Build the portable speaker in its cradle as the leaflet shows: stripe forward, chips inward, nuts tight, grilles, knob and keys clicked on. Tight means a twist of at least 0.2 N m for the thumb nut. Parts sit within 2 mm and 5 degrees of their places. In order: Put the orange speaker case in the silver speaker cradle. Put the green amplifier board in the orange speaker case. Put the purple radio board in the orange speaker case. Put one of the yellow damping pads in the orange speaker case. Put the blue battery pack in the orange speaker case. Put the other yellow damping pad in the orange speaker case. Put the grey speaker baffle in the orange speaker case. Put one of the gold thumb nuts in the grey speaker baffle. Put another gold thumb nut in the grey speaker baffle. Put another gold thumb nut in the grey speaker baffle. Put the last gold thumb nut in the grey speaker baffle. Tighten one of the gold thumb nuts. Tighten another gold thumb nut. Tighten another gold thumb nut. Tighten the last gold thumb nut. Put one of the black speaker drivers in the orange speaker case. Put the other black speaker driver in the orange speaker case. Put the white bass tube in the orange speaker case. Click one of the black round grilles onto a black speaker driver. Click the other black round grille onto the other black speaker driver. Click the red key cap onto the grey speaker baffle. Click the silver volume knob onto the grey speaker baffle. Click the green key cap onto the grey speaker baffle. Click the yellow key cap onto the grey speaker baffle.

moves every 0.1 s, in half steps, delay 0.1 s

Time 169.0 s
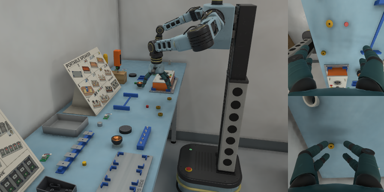C523 R523631775487599503475500403036t519474631i519526631m481526631r481475631e599545759 L518623575502599510403500524112t519572628i519428628m481428628r481572628e562545512

L556500361504502498500e605412484
L556506361e596426495
L553516366503502499500
L543536390503500499500
L532550419
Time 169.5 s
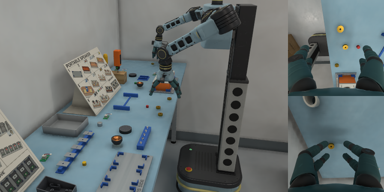C523 R523631775487599503475500403036t519474631i519526631m481526631r481475631e599545759 L529624547503599513403500525112t519572628i519428628m481428628r481572628e583528509

L519542453
L510524476
hold
L504502498
hold
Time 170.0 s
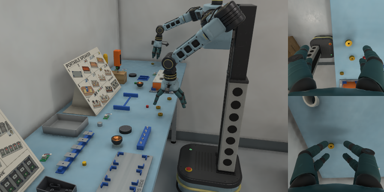C523 R522630775487599504475500403036t519474631i519526631m481526631r481475631e599545759 L533631537503599514403500525112t519572628i519428628m481428628r481572628e585526509

hold
hold
hold
R502500501 L501500503
hold
hold
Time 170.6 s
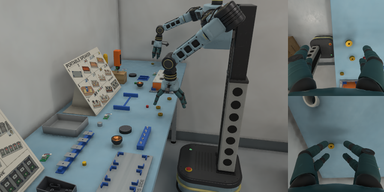C523 R523631775487599504475500403036t519474631i519526631m481526631r481475631e599545759 L533631537503599513403500525112t519572628i519428628m481428628r481572628e585526509

hold
hold
B504498500
B514494500
B525489500
B530487500
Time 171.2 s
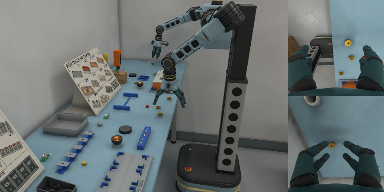C523 R521630776486599504475500403036t519474631i519526631m481526631r481475631e596545761 L532631538503599513403500525112t519572628i519428628m481428628r481572628e583526511

B525489501
B513494500
hold
R517486491
hold
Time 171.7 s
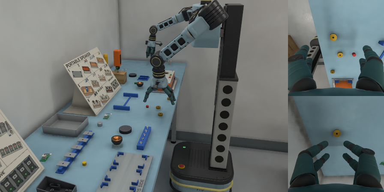C523 R511632784487599503475500403036t519474631i519526631m481526631r481475631e588545767 L521631546504599513403501525112t519572628i519428628m481428628r481572628e575526517

hold
R491506504500500500500
hold
hold
hold
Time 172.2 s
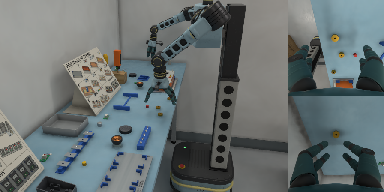C523 R511631784487599504475500403036t519474631i519526631m481526631r481475631e588545767 L521631545504599513403500525112t519572628i519428628m481428628r481572628e574527517

hold
hold
hold
hold
hold
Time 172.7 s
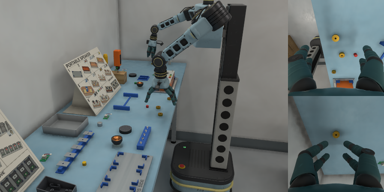C523 R512631783486599504475500403036t519474631i519526631m481526631r481475631e588545767 L522631545504599513403500525112t519572628i519428628m481428628r481572628e574526517

R503526499 Lt500488503i500511503m500512503r500490503
R501554498
R498572499 Lm500510503r500492503
R498574499 Lt500486501i500513502m500513502r500487502
R500562500 Lt500487501i500514501m500514501r500486501
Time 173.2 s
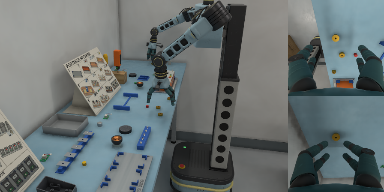C523 R512637783486599504475500403036t519474631i519526631m481526631r481475631e585547766 L522631545503599513403500525107t519561631i519437630m481438630r481563630e574526517

R503548499 Lt500488500i500513500m500512500r500487500
R503528499 Lt500489500i500511500m500510500r500489500
L503504499t500489500i500511500m500511500r500488500
L503528499t500488500i500512500m500511500r500488500
L503554499t500489500i500512500m500511500r500488500
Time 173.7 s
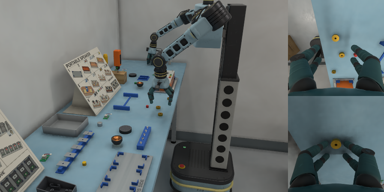C523 R511646783486599504475500403036t519474631i519526631m481526631r481475631e582551765 L522631545503599513403500525072t519543631i519454631m481454631r481546631e574526517

L504570498t500488500i500512500m500511500r500488500
L505570499t500495500i500512500m500512500r500488500
Ri500501501 L504560500t500495500i500505500m500510500r500494500
Rt500501501 L503546502t500497500i500505500m500505500r500495500
L502528501t500496499i500505499m500504499r500496499
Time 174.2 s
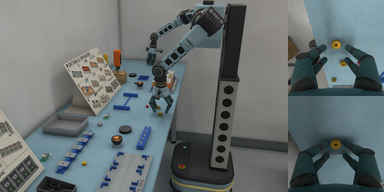C523 R511646783486599504475500403036t519473631i519526631m481526631r481475631e582551765 L523643545504599514403500525043t519529631i519470631m481470632r481530631e568532516

Lt500489497i500516496m500514496r500485496
Rt499501500 Lt500497499i500505499m500506499r500495499
L502504501t500494499i500509498m500509498r500492498
Li500505499m500505499r500494499
Lt500499501i500503500m500502500r500497500
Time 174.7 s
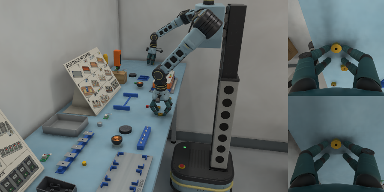C523 R511646783487599504475500403035t518474631i519526631m481526631r481475631e581551765 L523646545503599513403500525026t519521629i519479629m481480630r481521629e566534516

R501502498t500505500i500495500m500496500r500504500 Lt500496500i500504500m500504499r500496500
R500500500 L503500499t500495500i500504500m500505500r500497500
R500498500t501505500m500496500r500504500 Lt500494499i500505499m500505499r500496499
Rt501506500i500495500m500496500r500504500 L503500499t500494499i500505499m500505499
Rt500506500i500495500m500496500r500504500 Lt500494499i500506498r500497499
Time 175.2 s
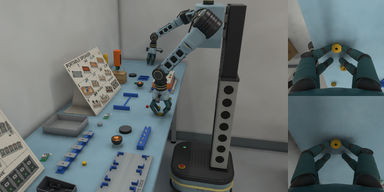C523 R511646783487599504475500403029t518478631i519523631m481522631r481478631e581551765 L522646545503599513403499525020t519519630i519483630m481487629r481515629e566534516

Rt500506500i500495500m500496500r500504500
Rt500501500i500499500m500496501r500504501 Li500507498m500502500r500498500
Rm500496500r500504500 Lt500494499r500498500
Rt500500499m500495500r500505500
Rm500495500r500505500
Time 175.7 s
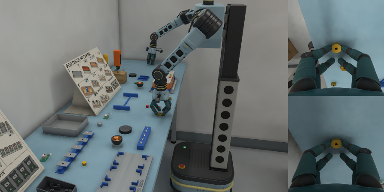C523 R511646784486599504475500403023t519481632i519521632m481517631r481483631e582551765 L522646545503599513403500525020t519518630i519483630m481490628r481512628e566534516

Rm500495500r500505500 Li500508498m500501500r500499500
Rm500495500r500505500
Rm500495500r500505500
Rm500495500r500505500
Rm500495500r500505500
